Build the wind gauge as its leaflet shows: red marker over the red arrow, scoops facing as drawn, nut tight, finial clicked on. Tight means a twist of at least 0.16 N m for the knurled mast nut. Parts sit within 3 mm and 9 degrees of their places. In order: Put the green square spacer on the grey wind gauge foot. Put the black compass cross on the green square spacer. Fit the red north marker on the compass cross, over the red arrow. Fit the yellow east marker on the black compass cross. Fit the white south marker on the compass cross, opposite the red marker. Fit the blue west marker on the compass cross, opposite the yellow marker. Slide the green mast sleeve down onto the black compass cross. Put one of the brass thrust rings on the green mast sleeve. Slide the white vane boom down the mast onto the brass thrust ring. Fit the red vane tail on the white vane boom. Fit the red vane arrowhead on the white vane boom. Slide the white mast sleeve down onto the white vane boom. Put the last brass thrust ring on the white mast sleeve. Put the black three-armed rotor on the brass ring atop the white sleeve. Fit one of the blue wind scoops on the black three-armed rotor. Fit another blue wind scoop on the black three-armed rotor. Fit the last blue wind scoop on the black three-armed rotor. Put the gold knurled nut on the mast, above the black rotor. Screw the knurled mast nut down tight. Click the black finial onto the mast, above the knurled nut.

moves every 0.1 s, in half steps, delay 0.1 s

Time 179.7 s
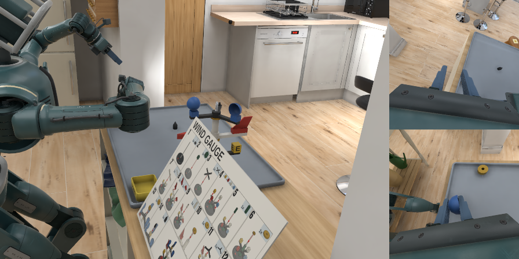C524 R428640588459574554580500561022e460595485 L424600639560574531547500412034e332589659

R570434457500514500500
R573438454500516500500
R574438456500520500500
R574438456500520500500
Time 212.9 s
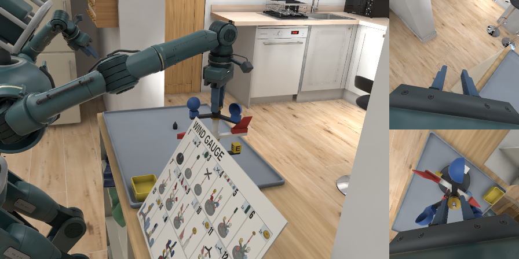C524 R517598509500600500449500414028e453565477 L393600658541574553580499440034e319606656

R500500500499612498500
R500500500498614501500
R500500500500612500500
R501500502499612498500
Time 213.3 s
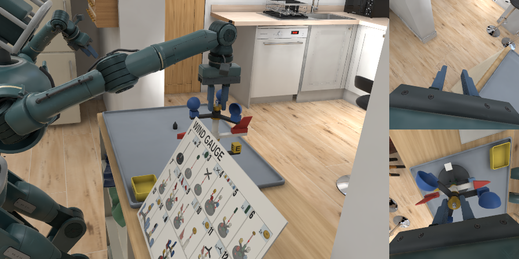C524 R517598509499600501402500482027e453565477 L393599658541574553580499440034e319606656

R501500502498608501500
R501500502500600500500
R503500500499580498510
R503500500500542500500
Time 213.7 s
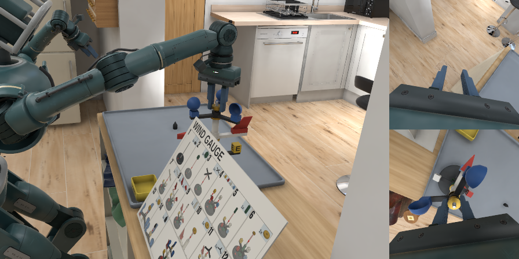C524 R517598509499600500419499558027e452564478 L393600658541574553580499440034e319606656

hold
R500500500500500500500
R500500500500484500500
R500500500500450500500e496496498
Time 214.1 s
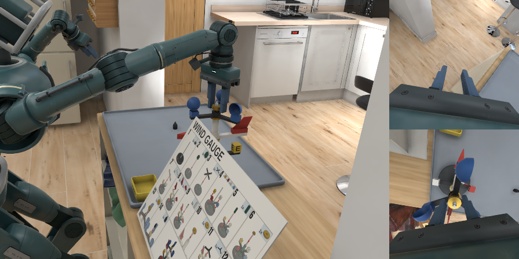C524 R517598509499600500431499572037e453565478 L393600658541574553580499440034e319606656

R500502500500418500500
R498500501500400500500
R500500500500392500500
R499500498500388500500
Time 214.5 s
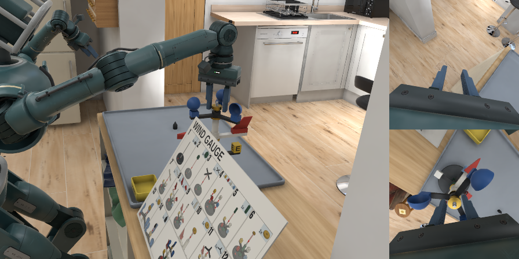C524 R517599510500600500404500527037e452564478 L393600658541574553580499440034e319606656

R500500500501386502500
R500500500501388502500
R501500502500388500500
R500500500502386499500
